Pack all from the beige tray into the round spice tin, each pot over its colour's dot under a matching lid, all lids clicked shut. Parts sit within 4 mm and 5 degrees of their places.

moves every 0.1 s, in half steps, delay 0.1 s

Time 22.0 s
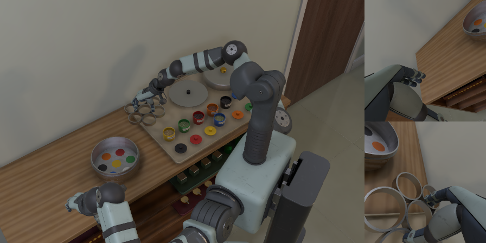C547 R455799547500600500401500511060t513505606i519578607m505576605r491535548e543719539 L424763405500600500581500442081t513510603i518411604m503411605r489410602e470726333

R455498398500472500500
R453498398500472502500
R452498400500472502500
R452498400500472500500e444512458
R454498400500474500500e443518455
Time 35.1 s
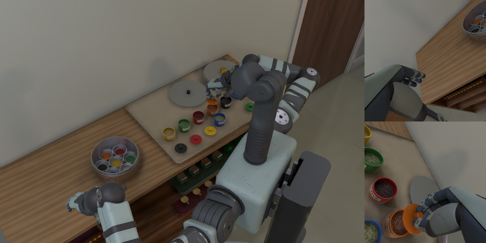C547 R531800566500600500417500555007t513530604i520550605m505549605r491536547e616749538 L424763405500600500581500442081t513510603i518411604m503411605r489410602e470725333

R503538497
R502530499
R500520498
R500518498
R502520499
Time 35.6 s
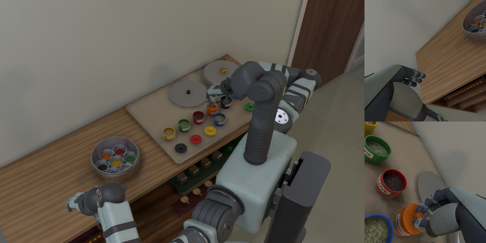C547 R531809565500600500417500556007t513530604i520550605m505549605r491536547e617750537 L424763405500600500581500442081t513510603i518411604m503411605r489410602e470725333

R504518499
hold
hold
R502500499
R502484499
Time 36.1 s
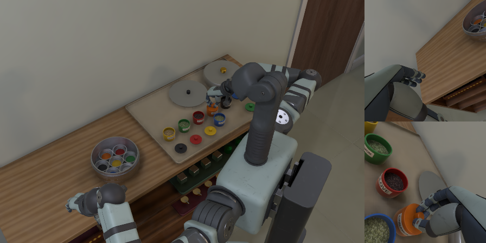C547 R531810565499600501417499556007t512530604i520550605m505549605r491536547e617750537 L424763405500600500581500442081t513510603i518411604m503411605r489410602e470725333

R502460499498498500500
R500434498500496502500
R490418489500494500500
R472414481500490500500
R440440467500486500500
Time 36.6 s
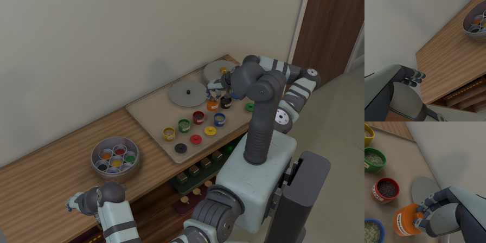C547 R530798565499600500415500553007t513530604i520550605m505549605r491536547e616749538 L424763405500600500581500442081t513510603i518411604m503411605r489410602e470725333

R416474455500484500500
R406492448500484498500
R404496446500484500500
R406498446500486500500
R407498444500486502500
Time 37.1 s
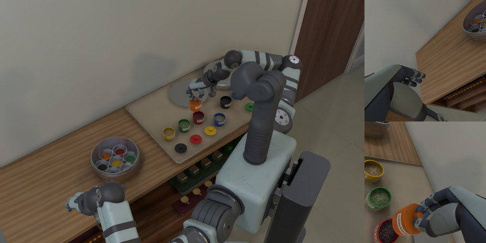C547 R509790554500600500409500541007t513530604i520550605m505549605r491536547e597740547 L424763405500600500581500442081t513510603i518411604m503411605r489410602e470725333

R407498444500486502500
R406498446500488502500
R406498448500488500500e395482499
R408500449500488500500e395486491
R406498446500490502500e397486483
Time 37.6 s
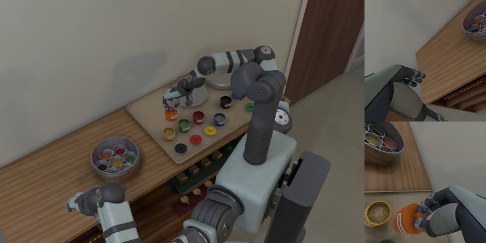C547 R483790540500600500404500530007t513530604i520550605m505549605r491536547e570732550 L424763405500600500581500442081t513510603i518411604m503411605r489410602e470726333

R408498447500490502500e400492478
R408496447500492500500
R408498447500494500500
R406498446501494502500
R406498448501494502500
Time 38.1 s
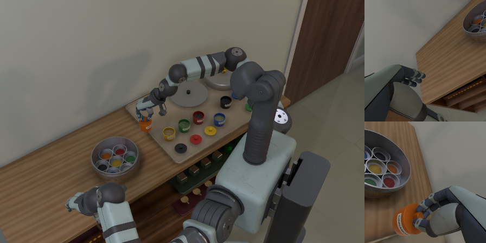C547 R457790525501600500402501522007t513530604i520550605m505549605r491536547e543729543 L424763405500600500581500442081t513510603i518411604m503411605r489410602e470726333

R408498449500494502500e408504438
R408498449e412510431
R408498449500496502500t499510497i499494498e414510421
R411498450e418510412
R426498457502496500500
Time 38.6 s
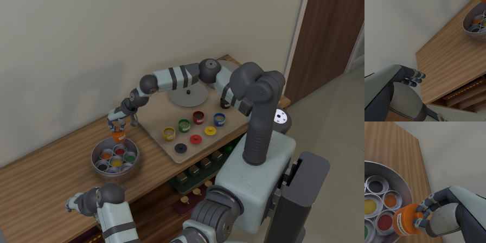C547 R431790512500600499401500517007t512530604i520550605m505549605r491536547e520730526 L424763405500600500581500442081t513510603i518411604m503411605r489410602e470726333

R445498470
R471496485
hold
hold
R505498503500500502500
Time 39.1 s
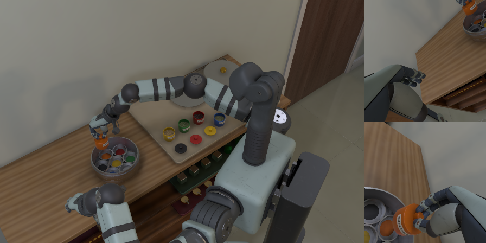C547 R417790504501600500401500515007t511530604i520550605m505549605r491536547e509731511 L424763405500600500581500442081t513510603i518411604m503411605r489410602e470725333

Rt501511496
hold
hold
R504498499
R506498501
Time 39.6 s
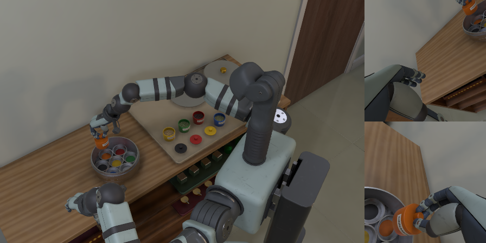C547 R418790505500600500401500515007t511530604i520550605m505549605r491536547e509731511 L424763405500600500581500442081t513510603i518411604m503411605r489410602e470726333

R508498502
hold
hold
hold
R528500513500502500500
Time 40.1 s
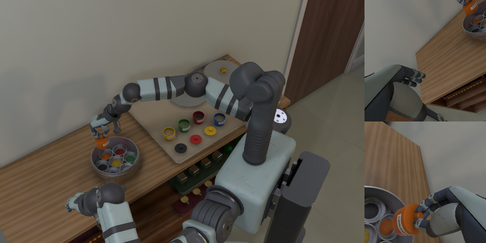C547 R418790505500600500401500515007t511530604i520550605m505549605r491536547e509731512 L424763405500600500581500442081t513510603i518411604m503411605r489410602e470726333

R553502527
R578504544500502500500t502511497
R591504549500504500500
R596504552e577508581
R597506550498504500500e578508570
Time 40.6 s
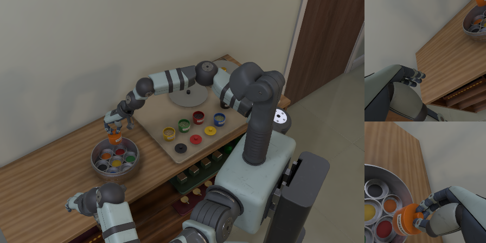C547 R432791513500600500401500517007t512530604i520550605m505549605r491536547e521730527 L424763405500600500581500442081t513510603i518411604m503411605r489410602e470726333

R597508550498506500500e582504561
R595504550500506500500e584506553
R597506550500506500500
R596506552500506498500
R596506552500508498500
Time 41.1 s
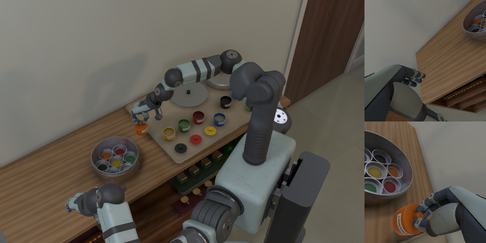C547 R458793526499600500402499522007t512530604i520550605m505549605r491536547e544732544 L424763405500600500581500442081t513510603i518411604m503411605r489410602e470726333

R596506552500510500500
R595506550500510500500
R595506550498510500500
R595506550498512500500e595528507
R597508550500512498500
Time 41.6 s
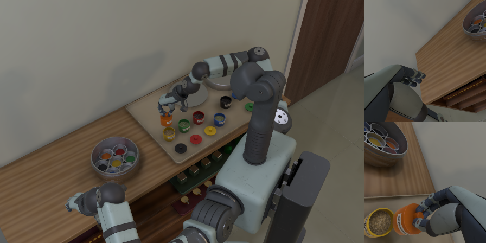C547 R483795540499600500405499531007t512530604i520550605m505549605r491536547e571734550 L424763405500600500581500442081t513510603i518411604m503411605r489410602e470726333

R596508552500512498500
R594506552500512500500
R595506550500514500500
R595506550500514500500
R593506549500516500500
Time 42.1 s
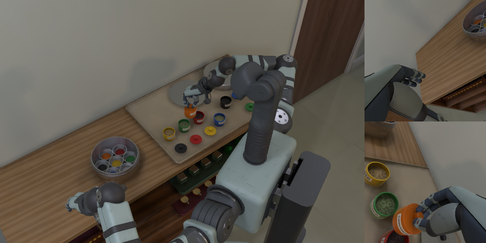C547 R508797554500600500409500542007t512530604i520550605m505549605r491536547e598742547 L424763405500600500581500442081t513510603i518411604m503411605r489410602e470726333

R591506547500518498500
R577504539500516498500
R556502530500512500500
R531500516500508500500
R511500505
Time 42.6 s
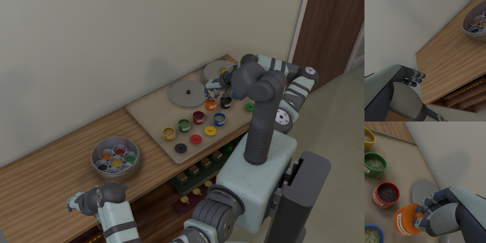C547 R531799566500600499416500554007t512530604i520550605m505549605r491536547e616749538 L424763405500600500581500442081t513510603i518411604m503411605r489410602e470725333

hold
hold
hold
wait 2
R500498498
hold
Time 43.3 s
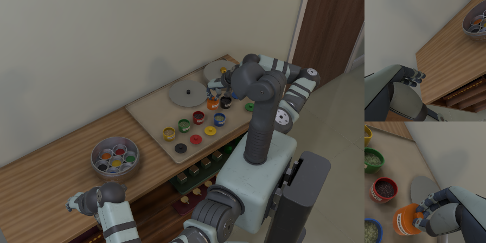C547 R531799566500600500417500555007t512530604i520550605m505549605r491536547e616749538 L424763405500600500581500442081t513510603i518411604m503411605r489410602e470725333

R500498498
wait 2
R484498482500490500500
R467498467500482500500
R451498455502474500500
R444500449502472500500
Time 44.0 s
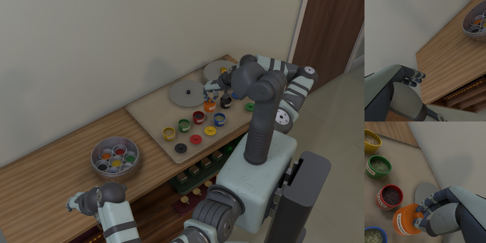C547 R526799561500600500412500548007t512530604i520550605m505549605r491536547e614748539 L424763405500600500581500442081t513510603i518411604m503411605r489410602e470725333

R452506453500474500500
R465512467500482500500
R484510482500490502500
hold
hold
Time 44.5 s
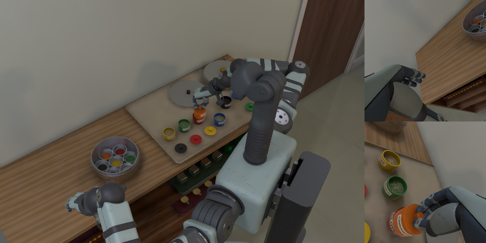C547 R516801553499600500405499532007t512530604i520550605m505549605r491536547e607745543 L424763405500600500581500442081t513510603i518411604m503411605r489410602e470725333

hold
R498518501
R493532502
R498546501
R500558502
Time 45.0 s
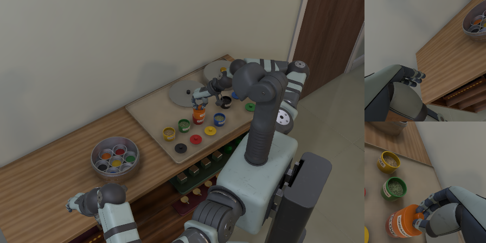C547 R515801553498600501405498532007t511529604i520548604m505548605r491536547e606745544 L425763404500600500581500442081t513510603i518411604m503411605r489410602e470725333

R501566504497500495500
R493508511498500500500
hold
hold
hold
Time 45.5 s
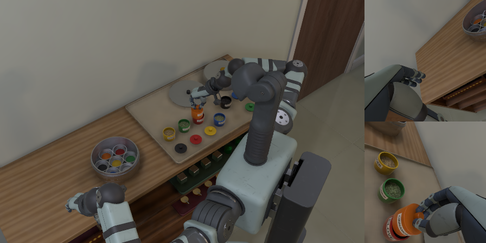C547 R513801554498600500405498531007t513529604i520549605m505548605r491536547e604745544 L424764405500600499581500442081t513510603i518411604m503411605r489410602e470725333

hold
hold
R506508501
hold
R506502501
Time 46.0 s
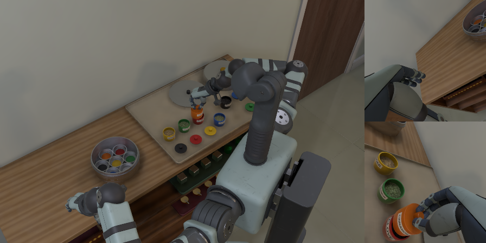C547 R513801554497600501405497531007t513530604i520550605m505549605r491536547e605745544 L424763405500600500581500442081t513510603i518411604m503411605r489410602e470725333

R504478499
R495456495500498500500
R464448481500494500500
R433460463500492498500
R412478454500492498500
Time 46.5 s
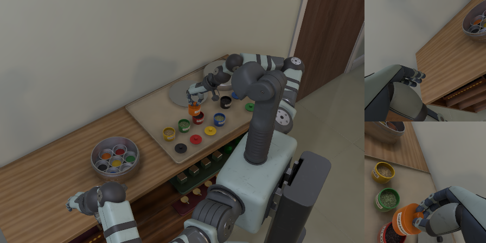C547 R508793551498600500404498529007t513530604i520550605m505549605r491536547e601742546 L424763405500600500581500442081t513510603i518411604m503411605r489410602e470725333

R409492451500494500500
R409498451500494500500
R409498449500492500500
R411498452500492500500e397486500
R409498451500492500500e397488491
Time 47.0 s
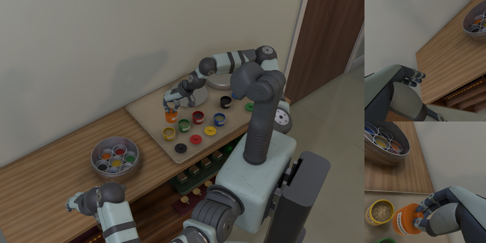C547 R483791539499600501402499522007t513530604i520550605m505549605r491536547e575733550 L424763405500600500581500442081t513510603i518411604m503411605r489410602e470725333

R409500451500494500500e399488484
R409498451500494502500
R409498449
R409500451500496500500
R409498451
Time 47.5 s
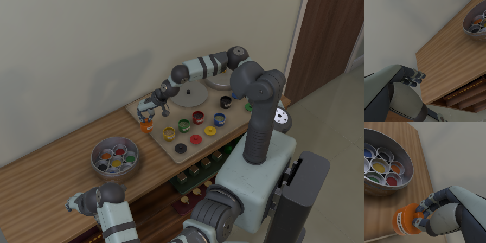C547 R458791526499600500401499517007t513530604i520550605m505549605r491536547e548729545 L424763405500600500581500442081t513510603i518411604m503411605r489410602e470725333

R411498452500498500500
R411500452e410508439
R410500453e414512432
R411498452e416512422
R416498455500498500500
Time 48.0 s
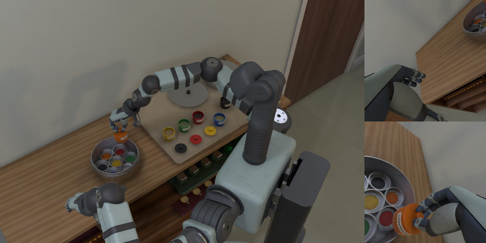C547 R432792513500600500401500516007t513530604i520550605m505549605r491536547e523729530 L424763405500600500581500442081t513510603i518411604m503411605r489410602e470726333

R431498463
R451498474
R476498488
hold
Rt501510496m500494497
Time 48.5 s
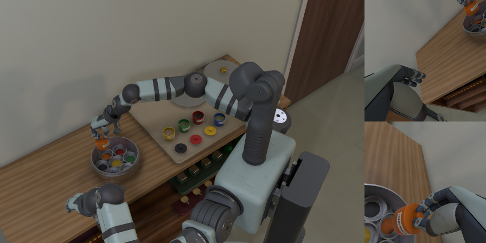C547 R418792505501600500401501515007t513530604i520550605m505549605r491536547e509731512 L424763405500600500581500442081t513510603i518411604m503411605r489410602e470725333

hold
hold
R502498499
hold
R506498501
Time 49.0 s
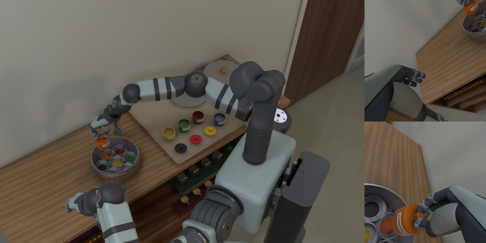C547 R418792505500600500401500515007t513530604i520550605m505549605r491536547e509731512 L424763405500600500581500442081t513510603i518411604m503411605r489410602e470725333

hold
hold
hold
R504502501
R508524500501502504500
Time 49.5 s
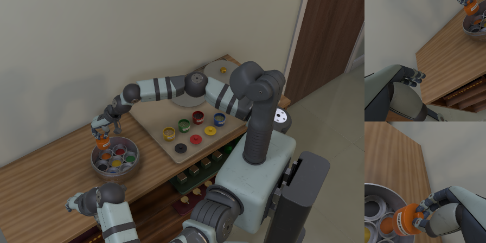C547 R418792505500600500401500515007t513530604i520550605m505549605r491536547e509731512 L424763405500600500581500442081t513510603i518411604m503411605r489410602e470725333

R513550499502502509500
R510560500500500508500
R506558501
R504544501500500502500
R504528499
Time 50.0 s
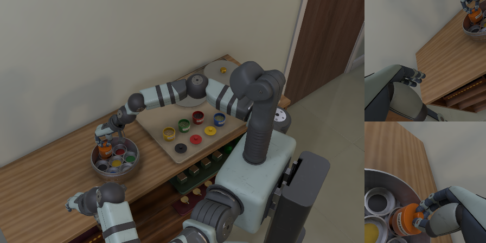C547 R419805506496600500401496515007t513530604i520550605m505549605r491536547e511738517 L424763405500600500581500442081t513510603i518411604m503411605r489410602e470725333

R504524499
R505530503
R507530506500500498500t500508498m500493497
Rt500510497i499494498m500494498
hold
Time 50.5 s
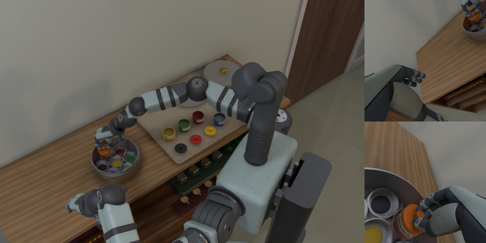C547 R419807504493600501401493515007t514531603i520551605m505549605r491536547e510740516 L424763404500600500581500442081t513510603i518411604m503411605r489410602e470725333

hold
hold
R509502514
R503462505499500498500
R504436499499500496500e495470488
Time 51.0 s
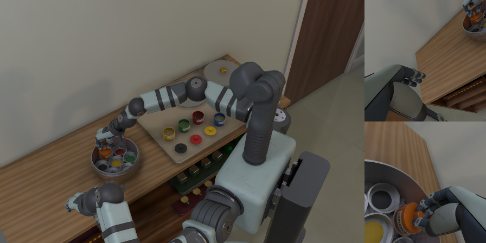C547 R419808506496600501401496515006t514531604i521551605m505549605r491536547e511741517 L423763406500600500581500442081t513510603i518411604m503411605r489410602e470725333

R505430495499500494500e494470482
R505434497
R502444500499500496500
R501468502
hold
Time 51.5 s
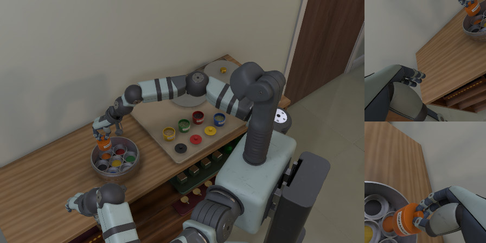C547 R419792505500600500401500515006t514531604i521551605m505549605r491536547e510732514 L424763405500600500581500442081t513510603i518411604m503411605r489410602e470725333

R504498501
hold
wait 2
R504498501
R503498503
hold
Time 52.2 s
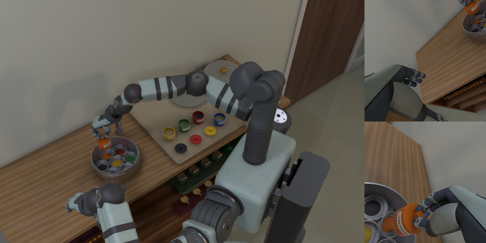C547 R419792505500600500401500515006t514531604i521551605m505549605r491536547e510731513 L424763405500600500581500442081t513510603i518411604m503411605r489410602e470725333

hold
hold
R506524499501500506500
R506550499502500511500
R508562500502500511500
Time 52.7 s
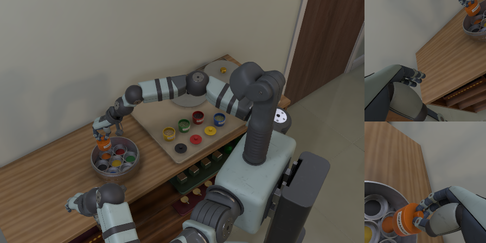C547 R420797505497600500401497515006t514531604i521551605m505549605r491536547e511734516 L424763405500600500581500442081t513510603i518411604m503411605r489410602e470725333

R506556499502500509500
R504542499501500506500
R502528499
R502522500
R505528503
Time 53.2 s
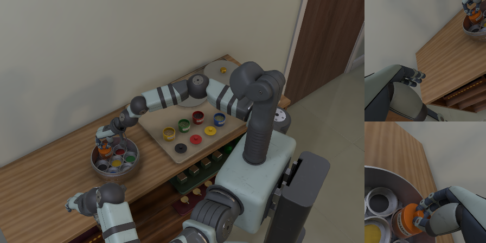C547 R419806505492600501401492515006t514532603i521552605m505549605r491536547e512739519 L424763405500600500581500442081t513510603i518411604m503411605r489410602e470725333

R507526506t501508498i498492498m500493497
hold
hold
R504502501
R502498500500500500500
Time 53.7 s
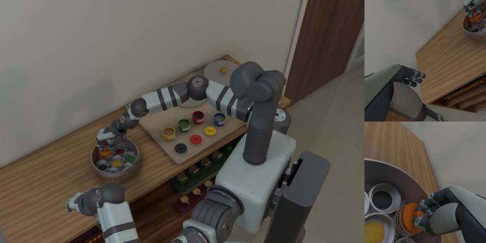C547 R420810505492600501401492515006t514531604i521551606m505548605r491536547e512741519 L424763405500600500581500442081t513510603i518411604m503411605r489410602e470725333

hold
hold
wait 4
Rt500511496i498495498m500495497
Rt500510496
R504500501t500505498i499498499m500498499
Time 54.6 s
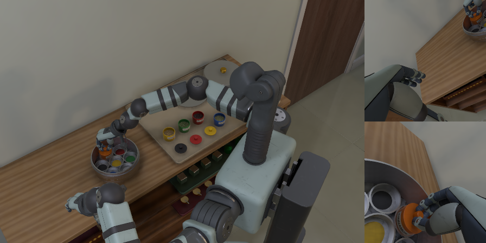C547 R419809505492600501401492515006t514531604i520551606m505548605r491536547e512741518 L424763405500600500581500442081t513510603i518411604m503411605r489410602e470725333

R506502501t500499500i500499500m500499500
Ri501500500m500501500
R505502503t500499500
R505502503500500498500t500498501i500501500m500501500
Rt500497501m500501500
R504502501t499496501i499502500m500502500
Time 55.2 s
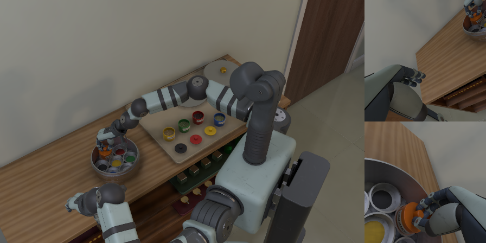C547 R420810505492600501401492515009t515530604i521553606m504550605r491536547e512741519 L424763405500600500581500442081t513510603i518411604m503411605r489410602e470725333

hold
Rt499495500
Ri500499500m500501500
R504500501t499492500i500502500m500504500
R504498501t498491500i500501499m500505500r500499504
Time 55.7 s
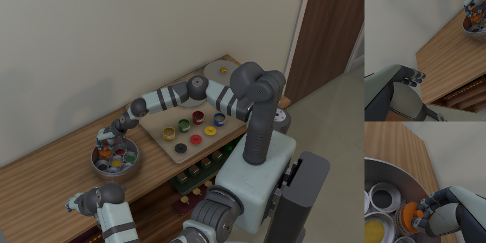C547 R420810506493600501401493515012t515529604i521555606m505551605r491536547e512741519 L424763405500600500581500442081t513510603i518411604m503411605r489410602e470725333

R504490501t497491501m501506501r500498505
R502480500t497493501m501507501r500498506
R506462501t499496501i499503500m501509501r500499505
R514448503500498500500t500499500m501508500r500500504
R543448510500494500500t501501500m500502500
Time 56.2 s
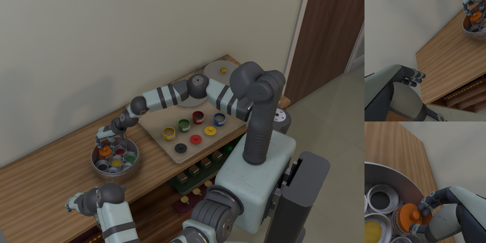C547 R420806506493600501401493515026t512519605i520556605m505558605r491534553e512739519 L424763405500600500581500442081t513510603i518411604m503411605r489410602e470725333

R580464517500490500500m500498500
R605480524500490498500
R611492525499488496500t500501500e581492571
R611498525499488496500
R609500525499488498500
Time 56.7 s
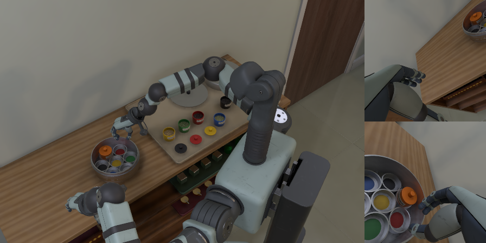C547 R440798510494600501400494507027t513519605i520559605m506559605r491534555e529731535 L424763405500600500581500442081t513510603i518411604m503411605r489410602e470725333

R610498523499490498500
R612500523499490496500
R611498525501490496500
R611500525501490496500e606516530
R609500525499488496500
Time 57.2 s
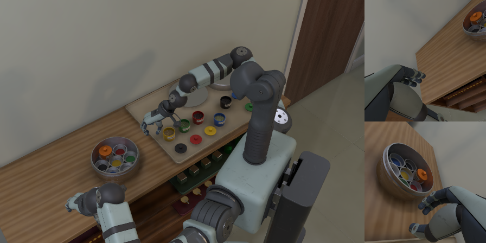C547 R472797517496600500400496497027t513520605i520559605m506559605r491534555e561732549 L424763405500600500581500442081t513510603i518411604m503411605r489410602e470726333

R609500525499484496500
R609500525501484496500
R609506525501486496500
R600520520500488498500
R590542520500488498500
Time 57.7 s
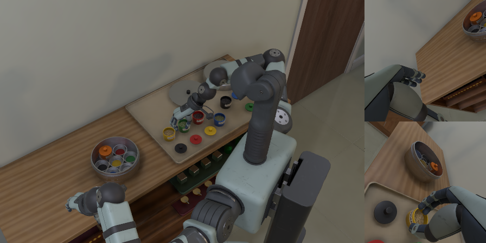C547 R501799523499600500401499484027t513520605i520559605m506559605r491534555e592739549 L424763405500600500581500442081t513510603i518411604m503411605r489410602e470726333

R561558513500492498500
R526562504499496498500
R506546501
R500520500
hold
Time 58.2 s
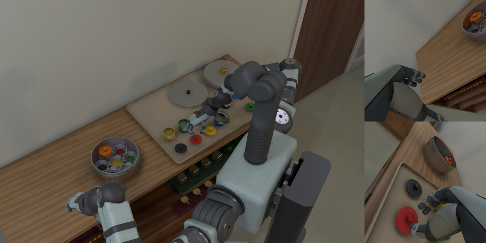C547 R512811526500600500402500478027t513520605i520559605m506559605r491534555e600745547 L424763405500600500581500442081t513510603i518411604m503411605r489410602e470725333

R502498499
hold
hold
hold
R497498497
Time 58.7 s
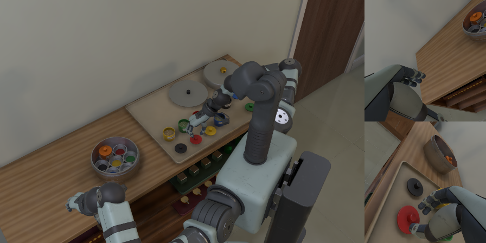C547 R512812526500600500402500479027t513520605i520559605m506559605r491534555e600745547 L424763405500600500581500442081t513510603i518411604m503411605r489410602e470725333

R497498497
hold
hold
R500510498t500502500i500499500m500499500
R500520498t500501500i500501500
